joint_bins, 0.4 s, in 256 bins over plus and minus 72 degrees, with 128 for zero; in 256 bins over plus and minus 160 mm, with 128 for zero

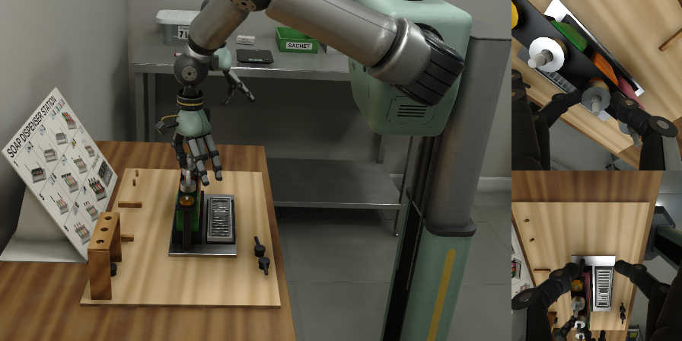R joints 125 46 -121 121 -74 18 -24, 460 -241 252, 0 0 -100, -100 -8 0, 42, tips 0 -31 145, 23 101 131, 0 29 146, -23 103 129. L joints 116 3 -127 97 -52 22 -47, 510 1 169, 0 0 -100, 65 -76 0, 29, tips 0 24 144, 23 -89 140, 0 -23 146, -23 -80 144. Torso joints 832. Base. Camera 453 1257 764, -7 -90 -43, -100 5 6

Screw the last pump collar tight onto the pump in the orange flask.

128 128 128 128 128 127 128 84 128 128 128 128 128 128 128 128 128 128 128 128 121 132 138 126 115 123 187 65 128 133 129 128 128 128 128 122 130 128 128 128 130 128 128 128
